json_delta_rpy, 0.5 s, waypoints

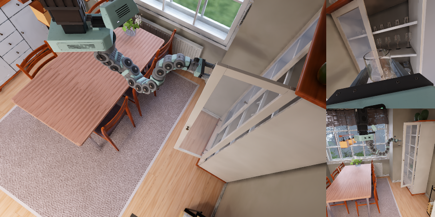R 804 -220 780, 95 -27 -17, -27 -96 0, 68. Base. Camera 332 -882 1763, 10 41 -91, 99 -9 7

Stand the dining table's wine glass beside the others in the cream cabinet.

{"arm": {"position": {"x": 0.1, "y": -0.1, "z": 0.2}, "rotation": {"roll": 0.0, "pitch": 0.0, "yaw": -0.1}, "grip": 0.60}, "base": {"forward": 133.3, "left": 37.8, "turn_left": -9.0}}
